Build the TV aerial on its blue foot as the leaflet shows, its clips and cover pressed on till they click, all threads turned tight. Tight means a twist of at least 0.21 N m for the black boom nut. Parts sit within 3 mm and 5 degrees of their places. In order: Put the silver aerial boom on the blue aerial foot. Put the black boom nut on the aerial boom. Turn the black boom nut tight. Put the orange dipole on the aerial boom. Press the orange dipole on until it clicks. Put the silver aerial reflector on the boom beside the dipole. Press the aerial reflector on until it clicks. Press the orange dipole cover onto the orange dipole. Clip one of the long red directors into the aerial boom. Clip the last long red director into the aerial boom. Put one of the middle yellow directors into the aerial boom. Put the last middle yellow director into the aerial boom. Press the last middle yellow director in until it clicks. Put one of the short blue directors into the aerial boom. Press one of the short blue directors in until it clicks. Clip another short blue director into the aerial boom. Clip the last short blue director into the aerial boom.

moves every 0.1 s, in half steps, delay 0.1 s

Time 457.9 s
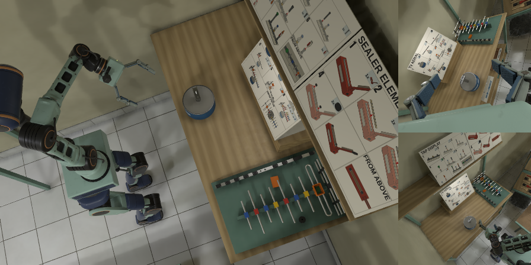C571 R412837414574561473444536425138e339777349

hold
B501498500
B505493500
B511486501
B516479501
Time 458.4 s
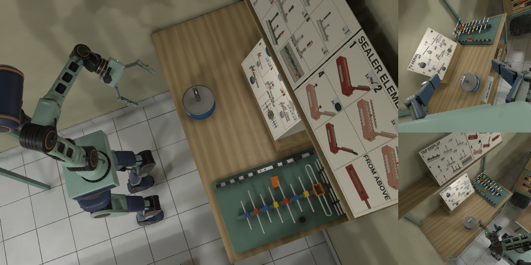C571 R414837412575561473444536425138e341777347

B520473501
B523469501
B525467502
B525467502
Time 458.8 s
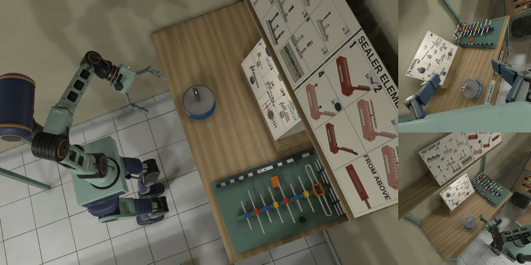C571 R427837403575561474444536425138e354777337

B524468502
B523470501
B520474501
B515480501
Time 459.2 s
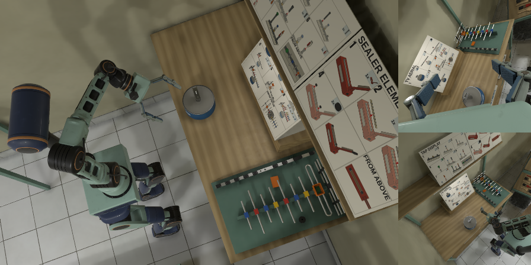C571 R441837394575561474445536425138e368777328

B510486501
B505493500
hold
hold
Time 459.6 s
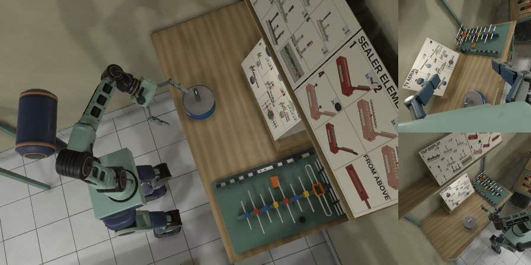C571 R444837391575561474445536425138e372777325

B501499500
B502497500
B503496501
B503496501
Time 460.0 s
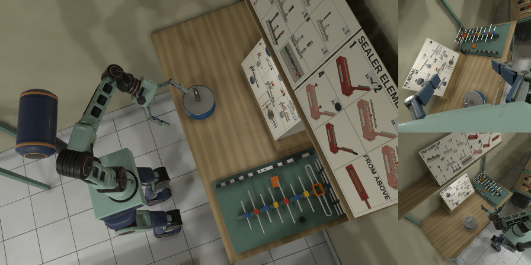C571 R445837391575561474445536425138e373777324

B504496500
B504495500
B504494500
B504493500
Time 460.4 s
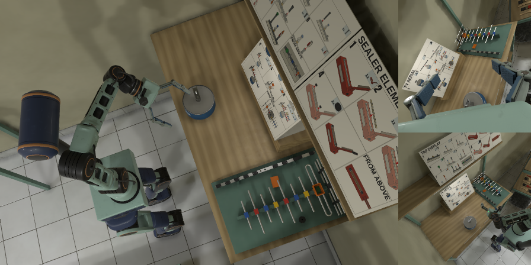C571 R447837389575561474445536425138e375777323

B505493500
B506493501
B506493501
B506492500
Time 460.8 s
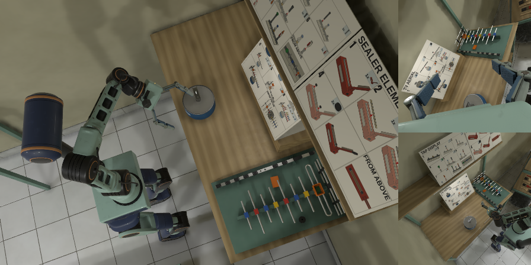C571 R450837387575561474445536424138e378777321

B506492500
B506492500
B506492501
B506491501
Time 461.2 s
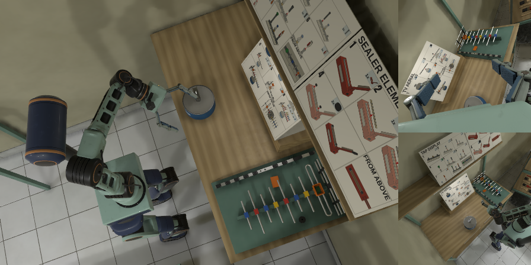C571 R454837385575561474445536424138e382777318

B507491500
B507491500
B506492500
B506492501
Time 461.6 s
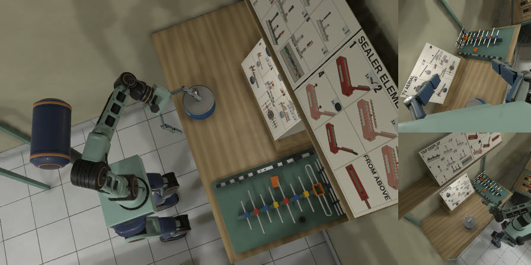C571 R458837382575561474445536424138e386777315

B506492501
B506492500
B506492500
B505493500
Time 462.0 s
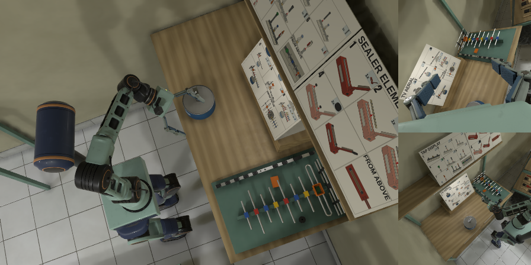C571 R461837380575561475445536424138e389777313

B505494501
B505494500
B504495500
B503495500
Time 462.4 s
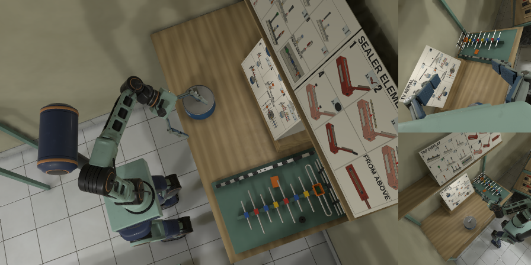C571 R464837378575561475445536424138e392777311

B503496501
B503496500
hold
B501498500
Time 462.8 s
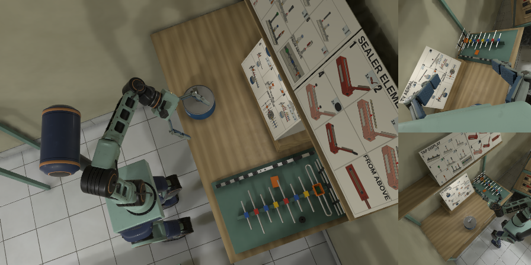C571 R465837377575561475445536424138e393777310

hold
hold
hold
hold
hold
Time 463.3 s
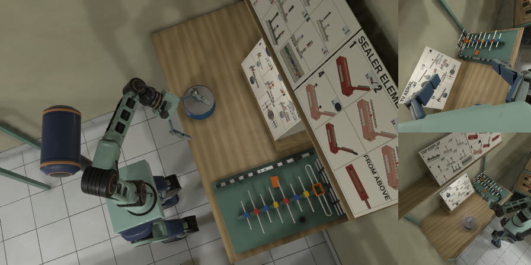C571 R465837377575561475445536424138e393777310

hold
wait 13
R516506493502502500460
R535516486506504500460
R553534479518510501460
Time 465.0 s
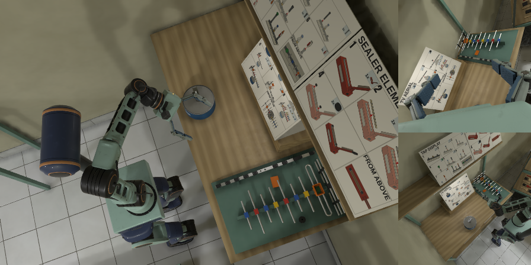C571 R469839375574562475444537426131e394777310

R568550472532520500460
R576562469542528501460
R576568471548532503460
R574574471554538503460
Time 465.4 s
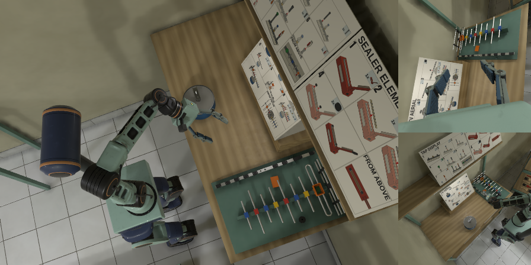C571 R485851369569569479432554451076e394777310

R572576468556544503464
R570576472558548506500
R570578474558550508500
R568578474556552509500
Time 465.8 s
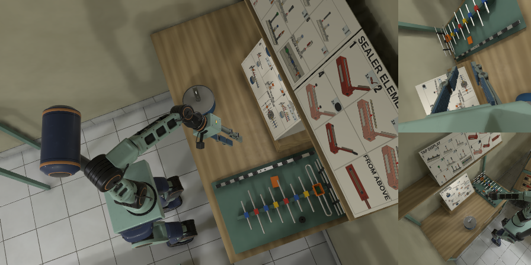C571 R500869363559579487420560503040e398777319

R566578474555554511500
R568578474553556511500
R570582472551558513500
R568582474547556515500
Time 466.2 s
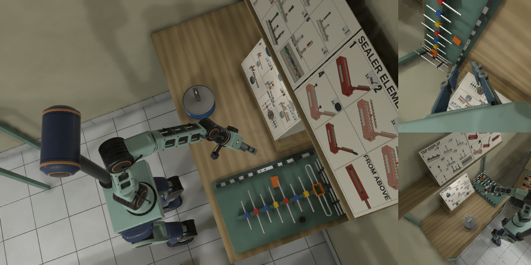C571 R515886357548588497428541556040e409780334

R568582474543556515500
R565582478539554514500
R563584480535548516500
R559584482531544514500
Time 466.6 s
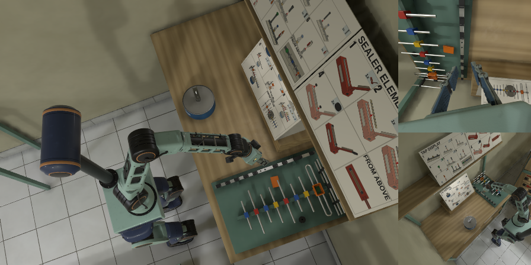C571 R529904352537593505455513588040e430789340

R551578487523536511500
R536560494516520507500
R522542499508508502500
R510522499
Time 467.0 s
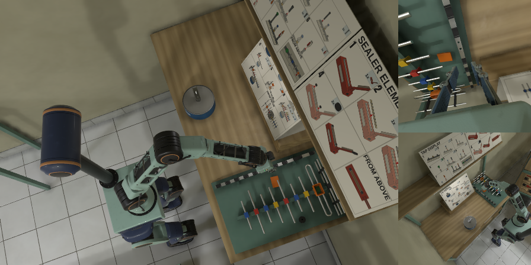C571 R537918350532594510471500596040e444798339

hold
hold
hold
R504512502
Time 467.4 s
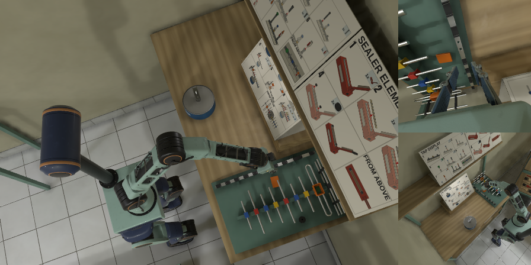C571 R538919350533594510471500596040e445798339

R510526505
R514538505498500502500
R516546505
R516546507
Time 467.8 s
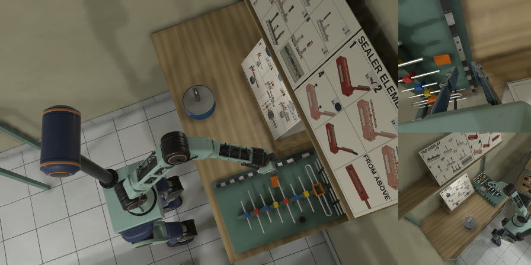C571 R540926351532594509471500596040e450804341

R514540505
R512532505
R508524502
R504510500
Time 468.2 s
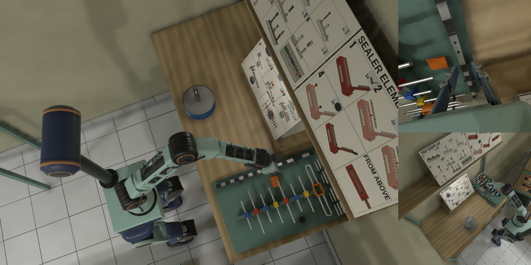C571 R543934352532594509471500596040e455808342

hold
hold
R500500500
R500500500500500500460
hold
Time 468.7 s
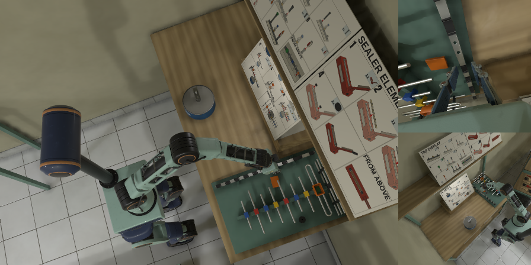C571 R543934352532594509471500596040e455809342

hold
hold
hold
hold
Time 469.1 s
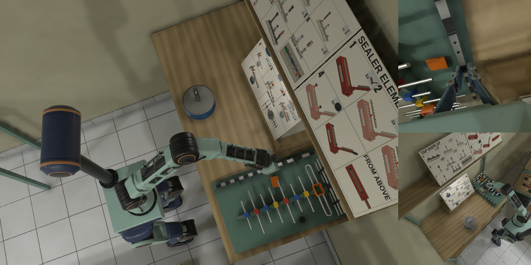C571 R543934352532594509471500596015e455809342

R500498500
R500482500500500498500
R500464500
R494450498
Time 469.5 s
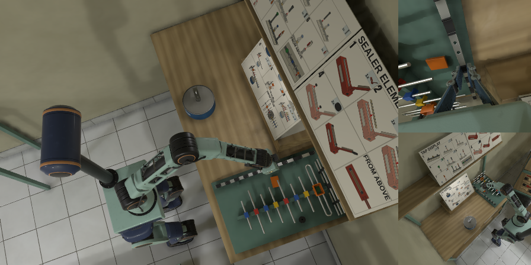C571 R543931352533594510471500596014e453806341

R488444493e468470500
R479442489500496500500e462464494
R469440484500492500500
R453438475500488500500
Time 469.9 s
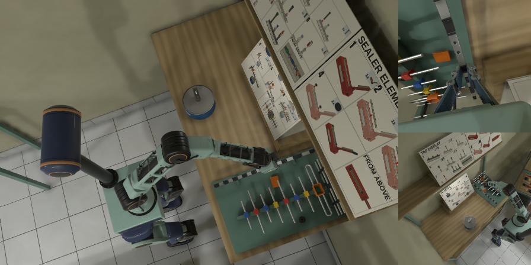C571 R539919350533594510469501595014e445798339

R442432468500484502500
R432430468500482502500
R430436472500482502500
R433444480498482502500
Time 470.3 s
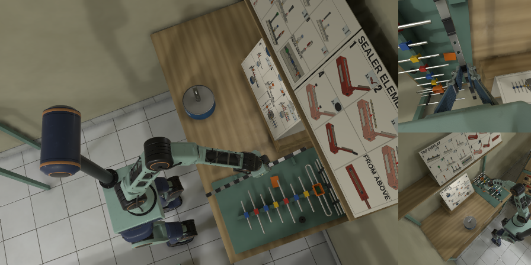C571 R527905344532594514458500591014e430787329

R440452490498484502500
R446462503500486502500
R451468515500486502500
R454470529500484502500
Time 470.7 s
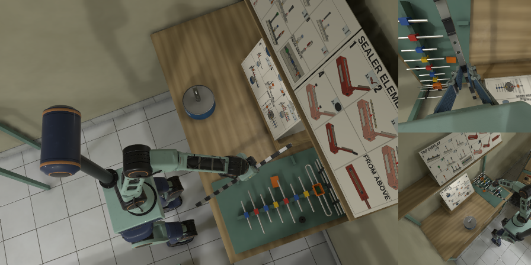C571 R514895342530594518448501585014e417781324

R455474541500482502500
R457478551500482502500
R454480563500478502500
R453482577500474500500
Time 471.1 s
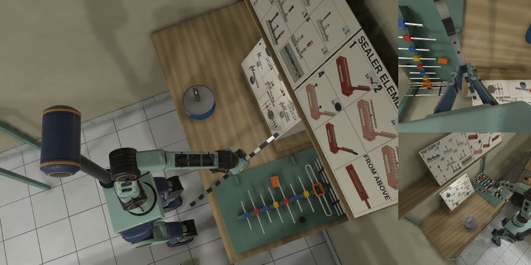C571 R504889352527594521437500577014e409779322

R452484589500470500500
R452488595500468500500
R454490599500466502500
R456492599500466502500
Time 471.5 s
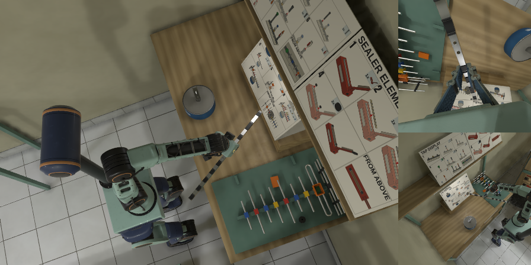C571 R493886371522594526421501561014e407778323

R455494603500464500500
R456498599502464500500
R456498599502462500500
R456500597500462500500
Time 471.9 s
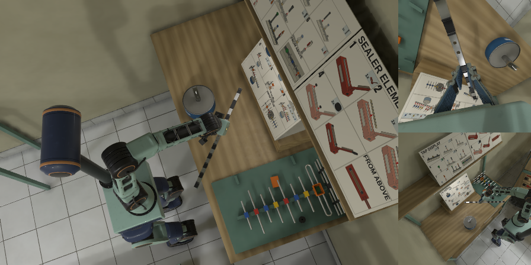C571 R484885393513594531407501537014e409780328

R456500597500464500500
R454502599502464502500
R456502599502462500500
R456504599500462500500e521518549
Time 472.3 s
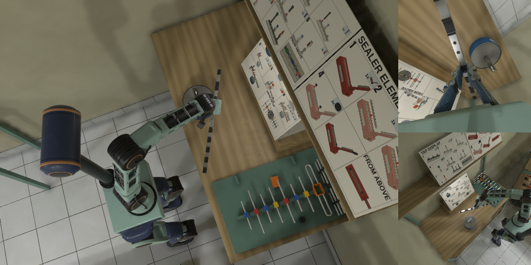C571 R474886415503594533400500510014e414783337

R454504599500466500500
R452508599502468500500
R454510595502470500500
R456510589502474500500
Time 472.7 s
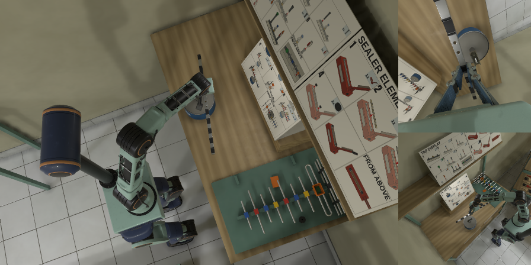C571 R464887436495594533401500484014e419788349

R461512578502480500500
R473516554
R484514533
R493508514
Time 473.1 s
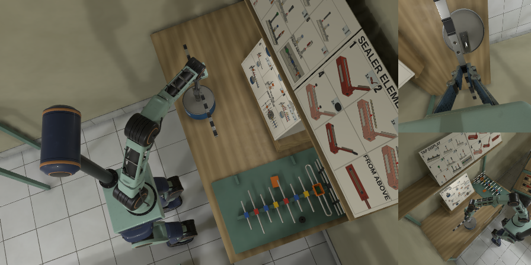C571 R456891450491594532404500472014e421793356

R498502504500500500500
hold
hold
R490504493498500500500
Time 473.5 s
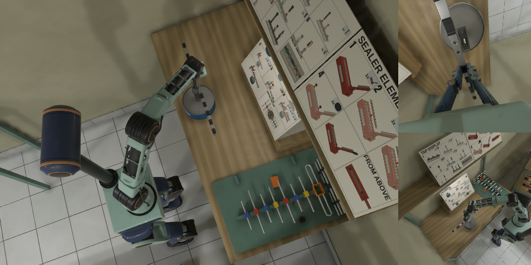C571 R456891452491594533404500472014e422793357

R481508491496500502500
R480512493
R486514495496500500500
R494516498498500500500
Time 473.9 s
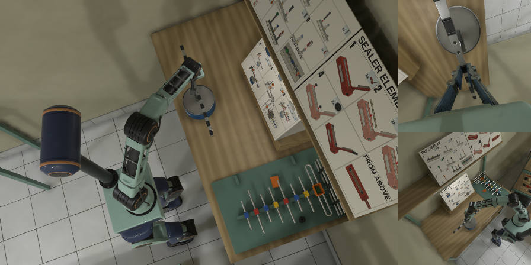C571 R452894450490595530404499472014e420793357

R500516500
R502518498
R500518498
R500518500
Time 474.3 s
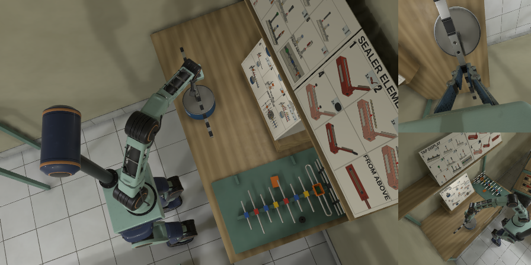C571 R452898450490595531404499472014e421793358

R500518500
R500516500
R500514500
R500514500
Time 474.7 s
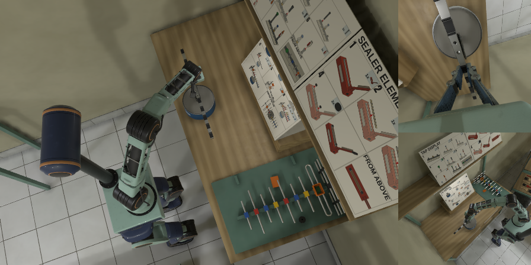C571 R452901450490595530404499473014e422794359

R502512500
R502508500
hold
hold
R500504500500500500528
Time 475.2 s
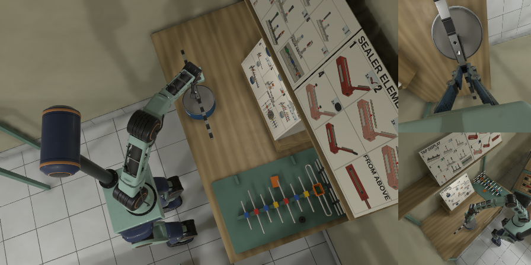C571 R452903450490595530404499473014e422795360

hold
hold
R500500500
hold
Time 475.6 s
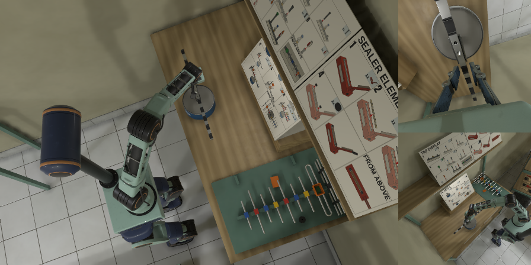C571 R452903450490595530404499473043e423795360

hold
R500492498
R502476492
R505464482
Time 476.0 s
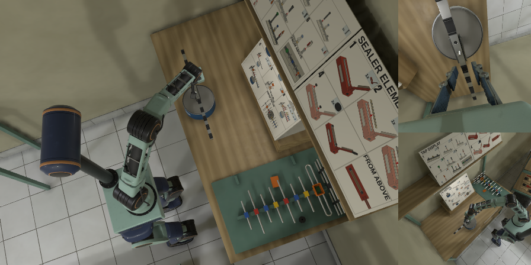C571 R452901449490595530404499473043e422794358

R509460477
R516464467500502502500
R525470457500504502500
R532476444498508502500
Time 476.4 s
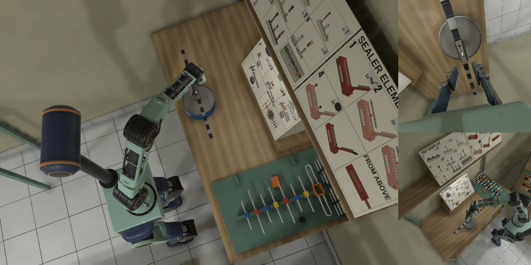C571 R456893442490595531403498474042e421790352

R540480432496512500500e486480467
R547486423496514500500
R551490415496518502500
R558494407496520502500
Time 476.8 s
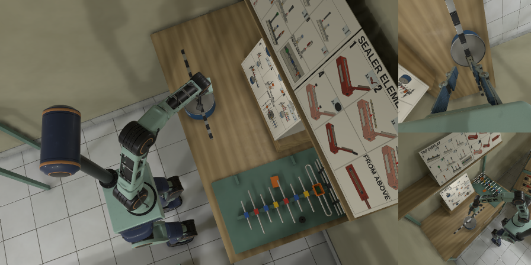C571 R466890426493595530401497485042e419786344

R560498408494520502500
R558500409494522500500
R558504409494524500500
R560504408496524500500
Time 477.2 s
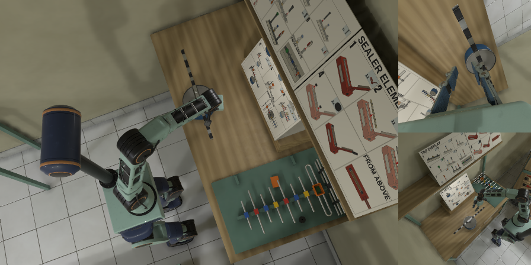C571 R478890406497596528400497502042e418784337

R562506408496526500500
R560508408494526500500
R560510408494526500500
R560510410496528500500
